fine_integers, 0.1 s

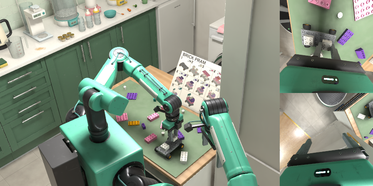R 364 -293 352, 0 0 -100, 30 96 0, 110. L 482 104 77, 0 -1 -100, 98 21 0, 30. Base. Camera -309 -966 1314, 41 70 -58, 83 -55 -8
36364,-29323,35176,4700,31062,10,11000,48195,10429,7739,19746,24403,-81,3033,0,0,0

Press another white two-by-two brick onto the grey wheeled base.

36374,-29293,35188,4699,31059,-11,11000,48200,10294,7194,19734,24391,-86,2059,6,-7,-5
